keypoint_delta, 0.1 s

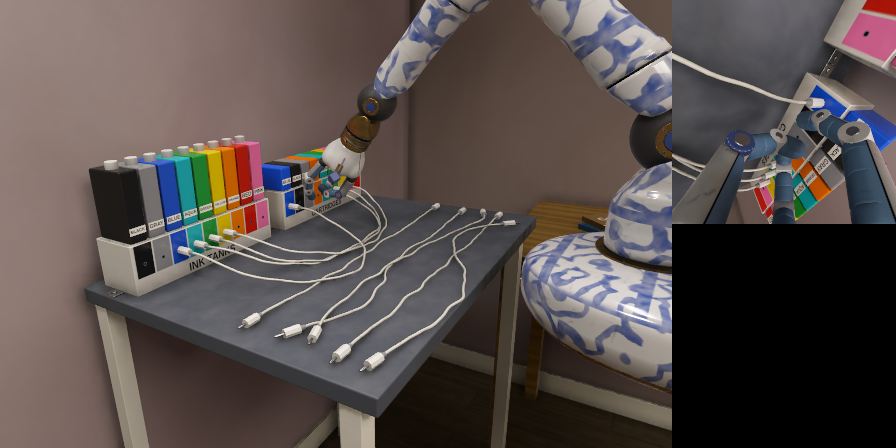R -38 272 1037, -45 81 39, -61 -59 53, 23, tips 0 13 126, 20 12 147, -20 11 147. Base. Camera 352, -1 31 95, 100 4 0

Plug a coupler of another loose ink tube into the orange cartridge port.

R523491500510496520523500521t500499501i499500500m500500500 B500500500
